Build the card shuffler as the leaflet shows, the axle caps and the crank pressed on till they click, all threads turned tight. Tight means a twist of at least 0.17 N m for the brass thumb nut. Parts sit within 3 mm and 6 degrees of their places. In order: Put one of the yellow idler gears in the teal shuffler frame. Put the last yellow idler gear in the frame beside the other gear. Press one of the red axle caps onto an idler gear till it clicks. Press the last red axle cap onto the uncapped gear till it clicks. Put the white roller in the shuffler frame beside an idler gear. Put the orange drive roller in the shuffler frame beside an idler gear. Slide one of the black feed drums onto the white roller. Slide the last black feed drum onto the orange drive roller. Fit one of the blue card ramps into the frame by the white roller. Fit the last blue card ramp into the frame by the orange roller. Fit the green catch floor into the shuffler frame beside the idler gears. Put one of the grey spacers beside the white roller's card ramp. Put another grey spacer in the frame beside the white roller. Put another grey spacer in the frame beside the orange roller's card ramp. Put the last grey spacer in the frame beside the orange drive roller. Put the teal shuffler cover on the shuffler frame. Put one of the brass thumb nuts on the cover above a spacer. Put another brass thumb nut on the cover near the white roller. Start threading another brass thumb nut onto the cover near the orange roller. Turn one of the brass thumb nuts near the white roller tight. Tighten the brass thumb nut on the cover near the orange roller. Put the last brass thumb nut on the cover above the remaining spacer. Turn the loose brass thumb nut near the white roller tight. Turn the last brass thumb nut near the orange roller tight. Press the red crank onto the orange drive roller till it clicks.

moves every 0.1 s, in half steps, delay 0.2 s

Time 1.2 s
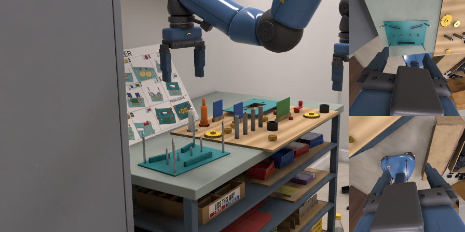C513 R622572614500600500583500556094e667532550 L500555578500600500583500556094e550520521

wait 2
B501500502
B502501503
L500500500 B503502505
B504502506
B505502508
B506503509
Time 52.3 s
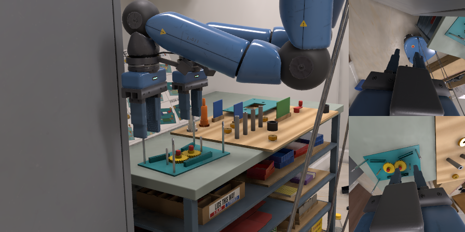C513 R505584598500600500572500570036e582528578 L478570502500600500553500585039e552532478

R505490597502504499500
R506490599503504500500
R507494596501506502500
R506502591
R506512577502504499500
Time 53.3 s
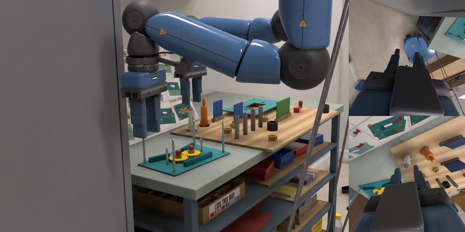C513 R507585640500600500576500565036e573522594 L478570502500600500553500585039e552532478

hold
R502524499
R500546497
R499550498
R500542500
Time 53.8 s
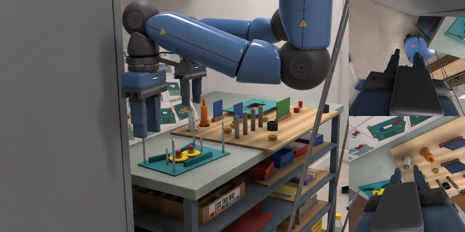C513 R508589640500600500576500565036e572522594 L478570502500600500553500585039e552532478

R502524499
hold
hold
hold
R500500500
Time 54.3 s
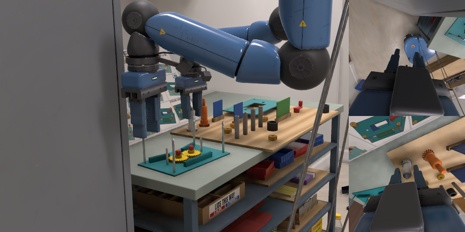C513 R507596640500600500576500565036e572521595 L478570502500600500553500585039e552532478

R500500500500500500481
hold
hold
hold
hold
hold
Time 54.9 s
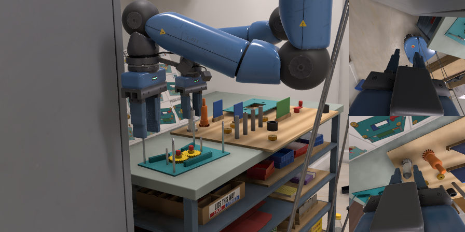C513 R508596640500600500576500565021e572521595 L478570502500600500553500585039e552532478

hold
R500500500500500500495
R500490500
R500474500
R497460490
R493452473
R485456444498498501500
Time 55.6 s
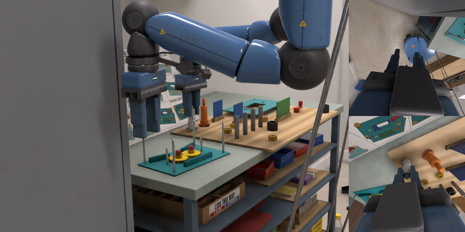C513 R507593640500600500576500565021e573522594 L478570502500600500553500585039e551532478

R479470419
R476484404499496498500
R474490401
R474494401498496501500
R474496401498496501500
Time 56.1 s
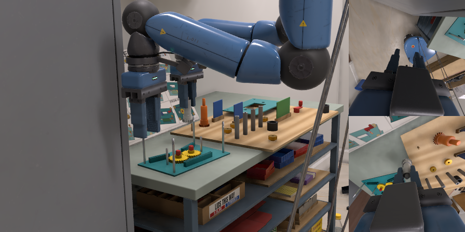C513 R502584621500600501575499566021e574525585 L478570502500600500553500585039e551532478

R474496401
R474494401500498500500
R474494401500496500500
R474494401498496501500
R475496403497496500500
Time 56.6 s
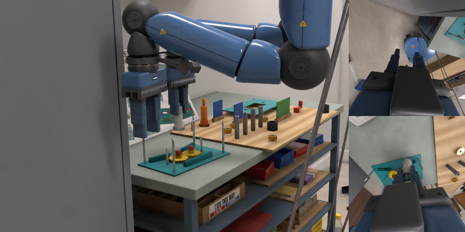C513 R495583593500600501573499568021e573525576 L478570502500600500553500585039e551532478

R474498405
R478502417500498500500
R484510436
R489510461498498501500
R496504483
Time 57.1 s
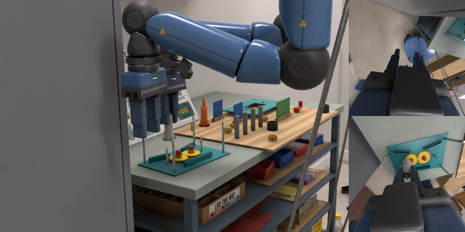C513 R488583568501600501571499570021e568523569 L478570502500600500553500585039e552532478

hold
hold
hold
hold
R503504500497500500500
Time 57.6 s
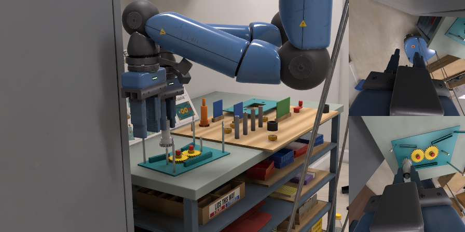C513 R487584564500600500571500571021e567523568 L478570502500600500553500585039e552532478

R503508500
R501512502
R501514502
R500520500
R500528500
